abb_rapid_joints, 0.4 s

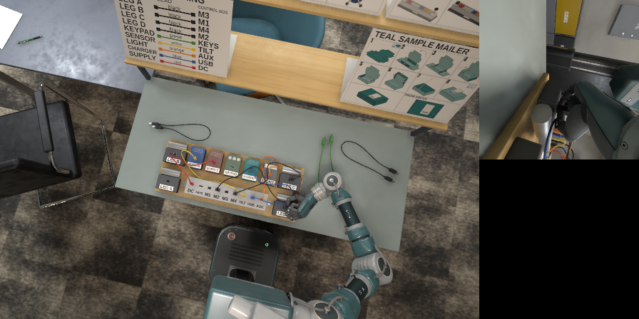R joints 29 40 -52 81 -67 100 2, 346 -81 916, -11 86 -51, -99 -9 6, 0, tips 14 39 105, 17 62 110, 7 46 62, -10 44 56, -22 42 50. Torso joints 847. Base. Camera 296 84 2155, 16 4 -99, 22 -97 -1
MoveAbsJ [28.7,39.8,-51.9,80.5,-67.2,99.7,2.1], vmax, fine, tool0;
g_MoveTo 0.0;
Set_thumb [13.7,39.3,104.6];
Set_index [17.5,62.0,110.1];
Set_middle [6.6,45.7,62.2];
Set_ring [-10.2,43.6,55.7];
Set_little [-22.1,42.3,50.3];
Set_torso [847.0];
Set_base [0.0,0.0,0.0];

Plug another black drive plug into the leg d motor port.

MoveAbsJ [27.9,40.8,-51.6,82.7,-66.9,99.0,2.9], vmax, fine, tool0;
Set_thumb [17.8,34.9,104.7];
Set_index [18.6,58.5,106.2];
Set_middle [6.6,43.4,70.4];
Set_ring [-10.1,42.3,61.0];
Set_little [-21.2,40.0,56.6];
Set_torso [846.1];
